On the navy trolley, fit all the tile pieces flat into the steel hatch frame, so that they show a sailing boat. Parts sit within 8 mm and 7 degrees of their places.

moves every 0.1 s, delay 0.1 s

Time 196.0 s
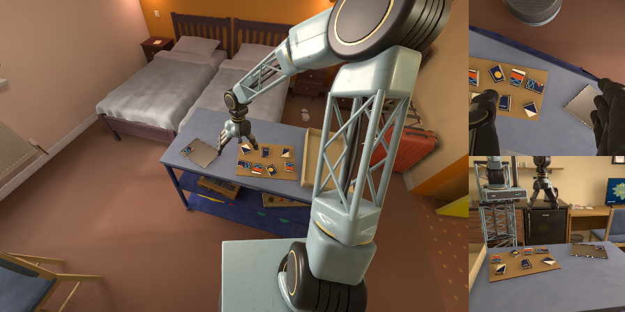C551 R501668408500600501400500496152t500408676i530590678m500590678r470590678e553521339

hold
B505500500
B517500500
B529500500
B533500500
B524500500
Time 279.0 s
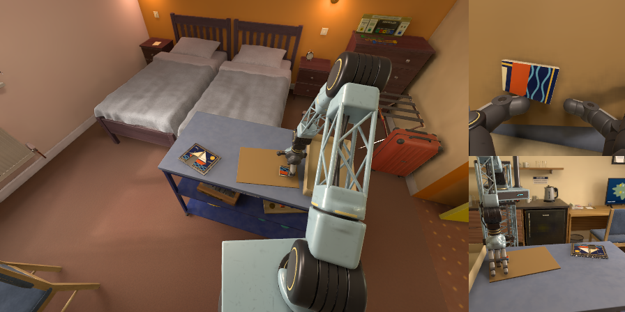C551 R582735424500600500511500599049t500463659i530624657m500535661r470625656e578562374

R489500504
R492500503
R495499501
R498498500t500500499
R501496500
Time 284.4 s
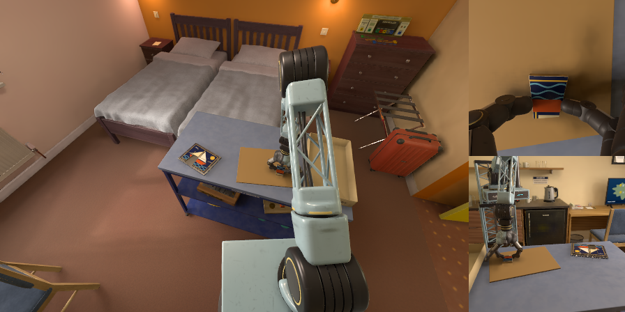C551 R568733419502600500594498467041t500467658i530617663m500531661r470618663e542560376

Rt500511495i500492505r500492505
Ri500508494r500507495
Ri500509494
Ri500509494r500509494
Ri500507494r500508493
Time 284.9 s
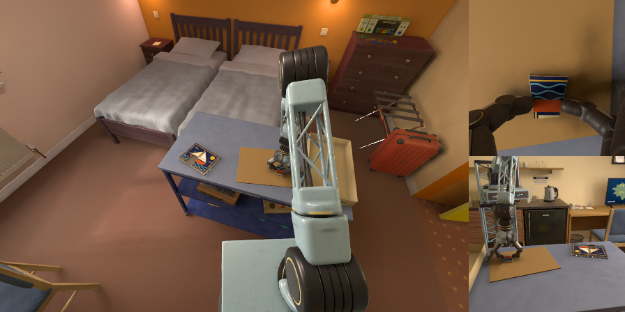C551 R568733419502600500594498467041t500467658i530616664m500531661r470616664e542560376

Ri500503497r500508493
hold
Ri500503497m500483492
hold
hold
hold
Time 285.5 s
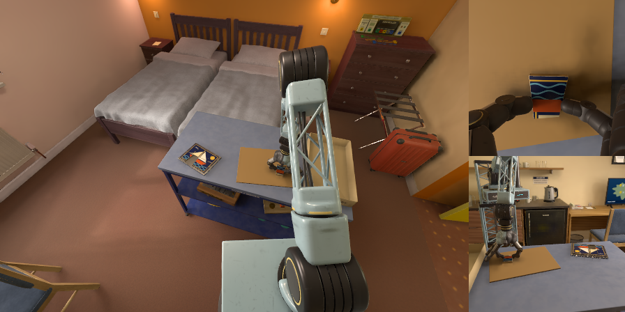C551 R568733419502600500594498467041t500467658i530618663m500531661r470626656e542560376

R500499500i500506495
R500497500
R500494500i500506495
R500491499i500506495
R500490499
R498489500500499500500
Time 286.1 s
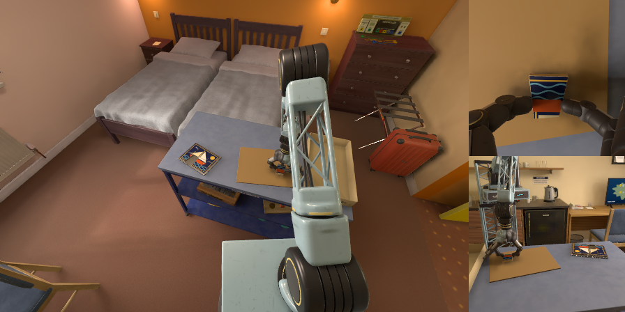C551 R568730419502600500594498467041t500467658i530624658m500531661r470626656e541558375

R491491502499495500500
R482493504499489500500
R467496506500481500500
R454496508500473500500
R444495509500467500500
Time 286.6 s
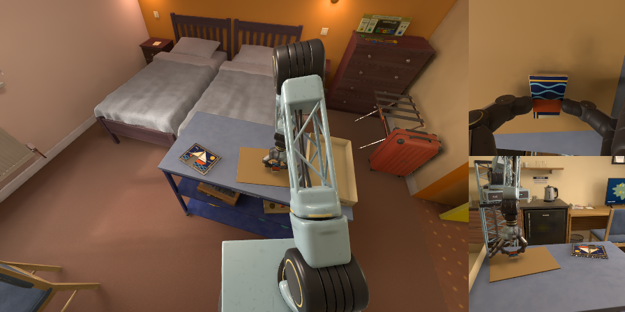C551 R557727420502600500599498487041t500467658i530624657m500531661r470626656e537555373

R438495510500464500500
R437496510500463500500
R437496510500463501500
R438497510500463501500
R438498510500463501500
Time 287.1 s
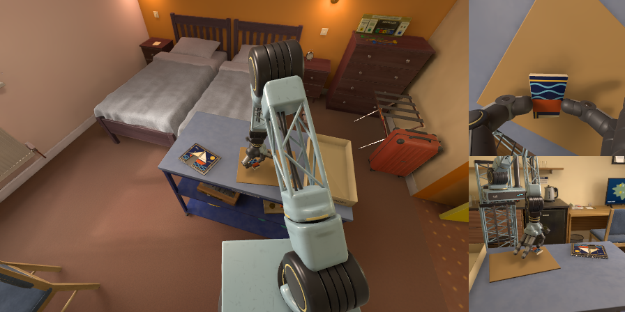C551 R525724426502600501585498552041t500467658i530624657m500531661r470626656e523554370

R437498510500463501500
R438499510500464501500
R438500510500464501500
R438501510500463501500
R437502510500463501500
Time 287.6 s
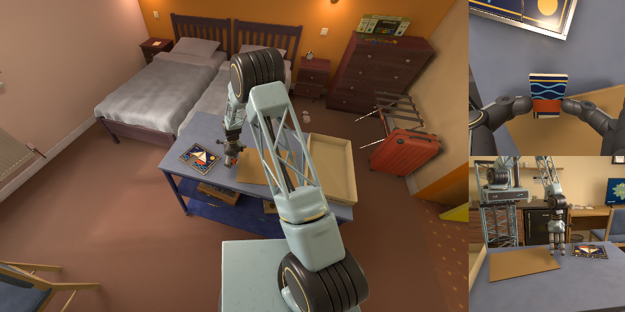C551 R492724431501600502533498594041t500467658i530624657m500531661r470626656e512558369

R438503510500463501500e487518506
R438503511501464501500e487521507
R438504510501464501500e486524508
R437504510500463501500
R438505510500463501500
